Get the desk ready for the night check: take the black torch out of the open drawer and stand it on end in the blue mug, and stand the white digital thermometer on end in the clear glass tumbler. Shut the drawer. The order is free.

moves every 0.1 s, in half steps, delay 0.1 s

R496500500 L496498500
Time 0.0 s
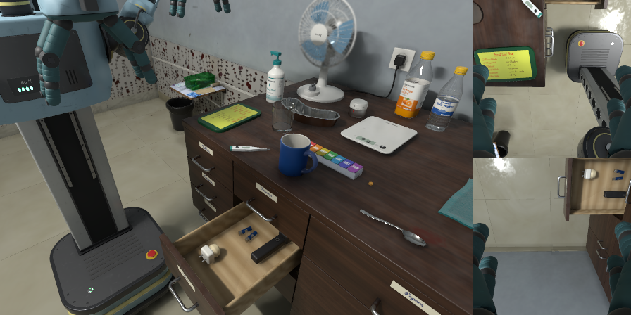C534 R447532347500600500577500564112t519434631i519566631m481566631r481434631e375497361 L474517438500600500423500436112t519566631i519434631m481434631r481566631e441488503

R496504500 L496502500
R496514502e502518500 L496514500e502514498
R496530502e502534502 L498530500e502532498
R496546502e502548500 L498548502e502548500
R496560500e498552496 L498560502e504556502
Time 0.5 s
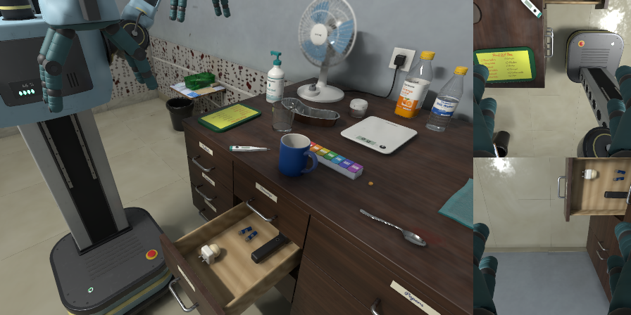C534 R447535347500600500577500563112t519434631i519566631m481566631r481434631e374499361 L474521438500600500423500436112t519566631i519434631m481434631r481566631e441490503

R496564500e496552496 L496562502e502556502
R496560500e498554498 L496558500e502554500
R496552500e502554500 L496552500e502552498
R496550502e502554500 L498550500e502552498
R496550502e502554500 L498550500e502552500
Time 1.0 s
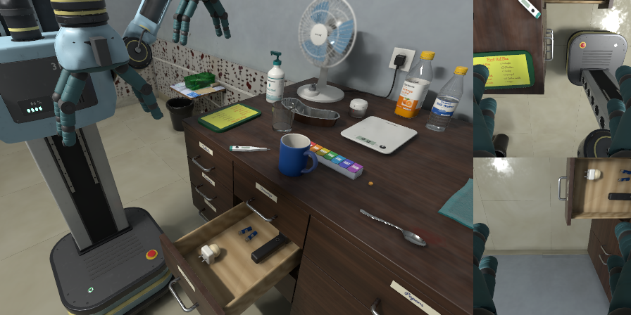C534 R447548347500600500577500563112t519434631i519566631m481566631r481434631e374510360 L474533438500600500423500436112t519566631i519434631m481434631r481566631e441501504

R496548500e502554502 L498548502e500552498
R496550500e504556502 L496548502e500552498
R498550500e504556502 L496550500e500552498
R498546502e504556502 L496546500e500550498
R498534502e507552507 L498534500e498542494
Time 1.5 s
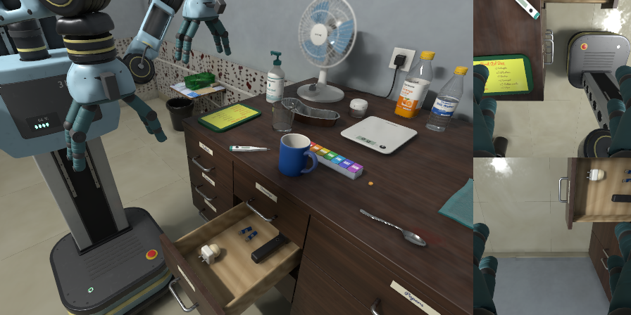C534 R447559347500600500577500564112t519434631i519566631m481566631r481434631e374521360 L474544438500600500423500436112t519566631i519434631m481434631r481566631e441512503

hold
hold
R496500500
hold
hold
hold
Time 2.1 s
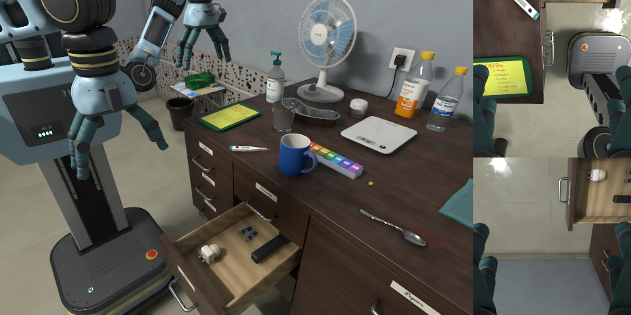C534 R447562347500600500577500564112t519434631i519566631m481566631r481434631e375527361 L474547438500600500423500436112t519566631i519434631m481434631r481566631e441517503

L510508503493498493500t500495500i500505500m500505500r500495500e515522517
L526520504483496487500
L546532508474496480500t500495500i500505500m500505500r500495500
L558538507468494475500t500492502i500512503m500512503r500488503
L564542503464494473500t500499500i500501500m500501500r500499500
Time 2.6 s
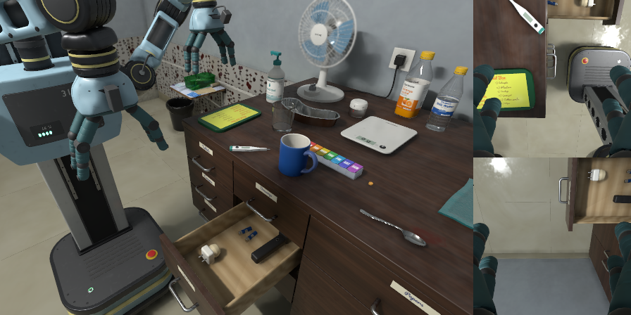C534 R447562347500600500577500564112t519434631i519566631m481566631r481434631e375527361 L479551439507599490424499435105t519560631i519440631m481440631r481561631e443523507

L566544497464496471500
L569546492462498471500
L571548486462498469500e493564540
L574548480462498469500
L576548476463500467500
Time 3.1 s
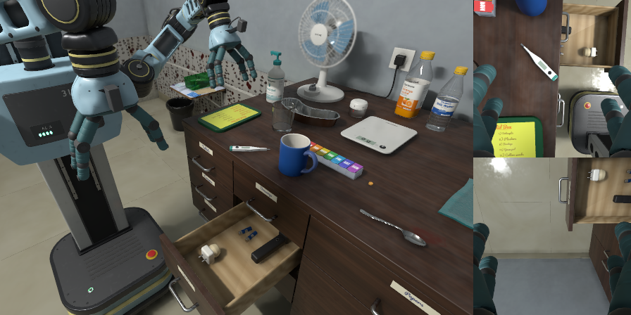C534 R447562347500600500577500564112t519434631i519566631m481566631r481434631e375527361 L495561437527590464426496433103t519560631i519440631m481440631r481560631e445538518

L579548468463502467500
L581548462465502467500
L584548453465504467500
L587548445465506467500
L585546437467508465500
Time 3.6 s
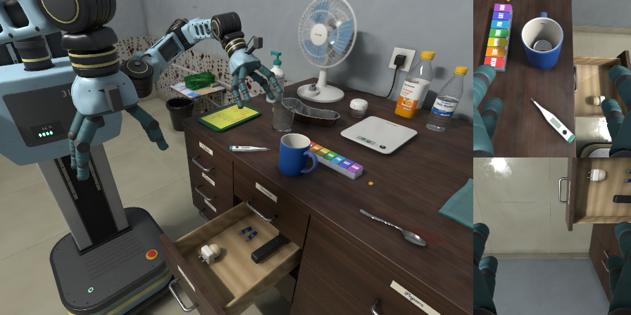C534 R447562347500600500577500564112t519434631i519566631m481566631r481434631e375528361 L513571428544569442423495436104t519560631i519440631m481440631r481560631e445547522

L582544432469508467500
L571536438474508472500
L557528446480508476500
L535516467
L515508483
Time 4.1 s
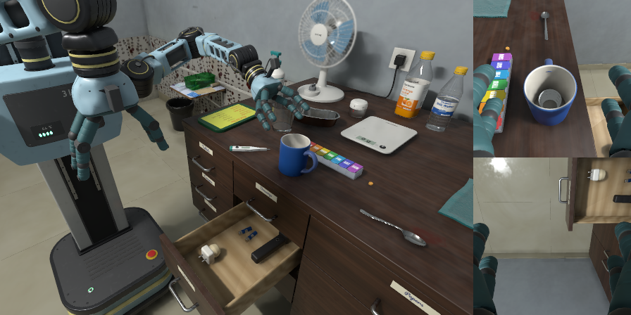C534 R447562347500600500577500564112t519434631i519566631m481566631r481434631e375527361 L529579415551548428419499442104t519560631i519440631m481440631r481560631e455552517

L502502496498500496500
hold
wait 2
L498498500
L498502500
L498520498
